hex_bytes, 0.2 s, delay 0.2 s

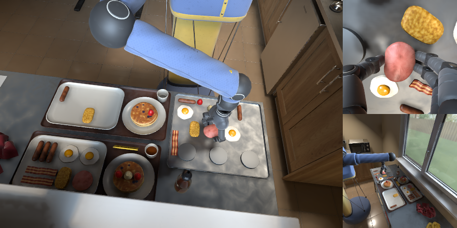R 259 913 453, 0 100 1, -34 -1 94, 62, tips 0 -43 176, 15 41 178, -15 41 178. Base. Camera 938, 6 86 51, 100 -7 0

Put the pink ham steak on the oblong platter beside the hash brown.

8028096CA8008008009A2800800800800800800800800800800800800
